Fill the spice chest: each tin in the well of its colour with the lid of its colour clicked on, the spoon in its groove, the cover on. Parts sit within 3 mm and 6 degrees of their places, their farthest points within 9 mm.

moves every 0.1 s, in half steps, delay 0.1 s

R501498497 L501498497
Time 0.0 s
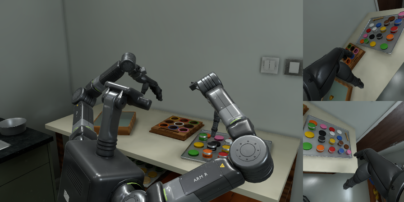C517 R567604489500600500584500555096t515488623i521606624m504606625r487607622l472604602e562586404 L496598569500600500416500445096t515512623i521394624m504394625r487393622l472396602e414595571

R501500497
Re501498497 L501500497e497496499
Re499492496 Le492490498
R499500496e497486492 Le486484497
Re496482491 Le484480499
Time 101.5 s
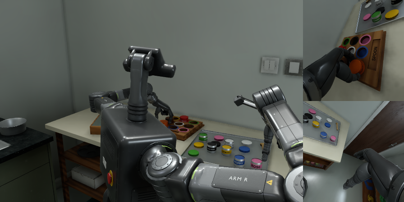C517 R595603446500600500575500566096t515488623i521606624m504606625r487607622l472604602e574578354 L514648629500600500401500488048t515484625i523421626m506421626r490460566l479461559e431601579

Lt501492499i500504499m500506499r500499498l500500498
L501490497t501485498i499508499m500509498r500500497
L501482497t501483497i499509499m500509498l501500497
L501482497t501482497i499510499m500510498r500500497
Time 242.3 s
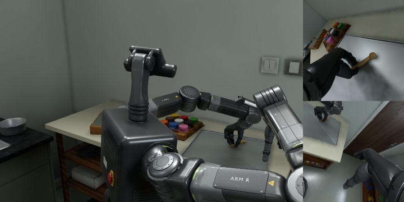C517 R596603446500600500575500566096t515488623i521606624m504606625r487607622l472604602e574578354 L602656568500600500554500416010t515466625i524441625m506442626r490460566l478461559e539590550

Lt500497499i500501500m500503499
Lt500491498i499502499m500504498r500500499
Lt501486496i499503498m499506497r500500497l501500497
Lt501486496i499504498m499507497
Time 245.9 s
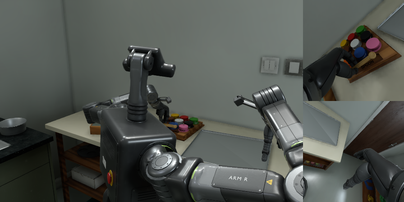C517 R595603446500600500575500566096t515488623i521606624m504606625r487607622l472604602e574578354 L513644613500600500444500417007t515465624i523442625m506443626r489458556l478458551e425613573

hold
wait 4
L506498498
hold
hold
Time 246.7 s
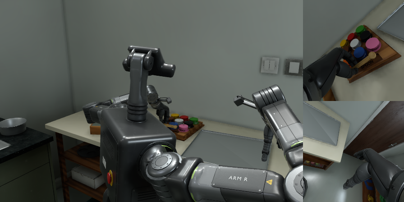C517 R595603446500600500575500566096t515488623i521606624m504606625r487607622l472604602e574578354 L514645613500600500444500417007t515465624i523442625m506443626r489458556l478458551e425613573

hold
L505504496506508498500
L508512492509514496500
L506520493512512503500t499488496r500499500e493508494
L504520494513506510500e505502502
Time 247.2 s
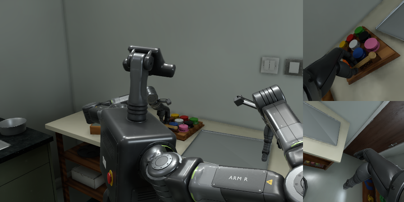C517 R595603446500600500575500566096t515488623i521606624m504606625r487607622l472604602e574578354 L514646613501600503440503420007t515465624i523442625m506443626r489458556l478458551e424614573

L503518497511502511500
L504514498
hold
hold
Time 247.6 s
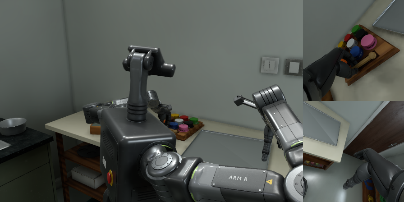C517 R595603446500600500575500566096t515488623i521606624m504606625r487607622l472604602e574578354 L515650613496599510438505422007t514465624i523442625m506443626r490457556l478458551e425614573

L501498497
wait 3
Lt500491498i500504499m500505498
Lt500497499i500501499m500502499
Lt500501500i500499500m500499500
